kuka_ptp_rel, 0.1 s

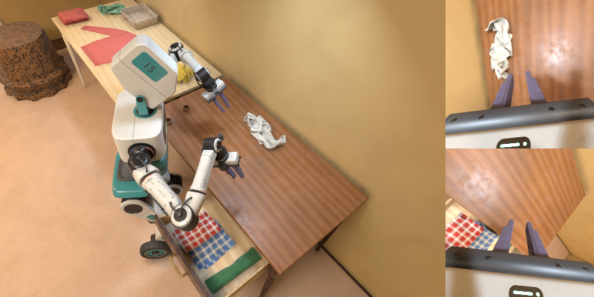R joints 92 60 -71 126 -102 95 -6, 466 -240 1001, 47 0 -88, 83 -35 44, 30. L joints 110 58 -92 126 -98 85 9, 466 219 1000, 47 -1 -88, -77 -49 -41, 30. Torso joints 305. Base. Camera 266 -993 2118, 10 63 -77, 99 -12 3

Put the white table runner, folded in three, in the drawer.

SET_base({forward 0.0, left 0.0, turn_left 3.04})
